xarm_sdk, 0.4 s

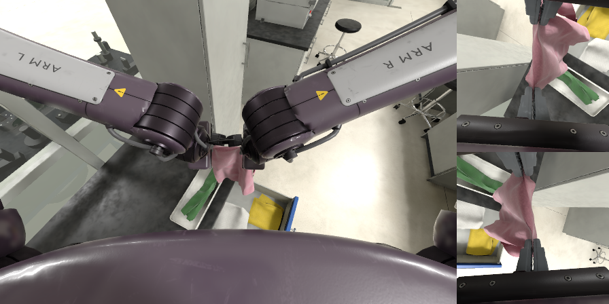R 405 -57 1195, 50 5 -86, 87 -3 50, 2. L 406 57 1194, 50 -9 -86, -87 1 -50, 2. Base. Head 0 58. Camera 126 -1 1622, 53 0 -85, 0 -100 0
right.set_servo_cartesian([405.1, -56.8, 1194.7, 149.9, -3.1, 89.8])
right.set_gripper_position(15)
left.set_servo_cartesian([405.7, 56.8, 1194.5, -150.0, -4.3, -93.3])
left.set_gripper_position(17)
base.move(0.0, 0.0, 0.0)
head.move(0.0, 57.9)

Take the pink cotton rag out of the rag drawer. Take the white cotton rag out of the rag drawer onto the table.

right.set_servo_cartesian([405.0, -56.2, 1194.8, 149.9, -3.0, 89.9])
right.set_gripper_position(0)
left.set_servo_cartesian([405.4, 57.6, 1194.7, -149.9, -4.3, -93.2])
left.set_gripper_position(1)
base.move(-2.6, 26.5, 13.7)
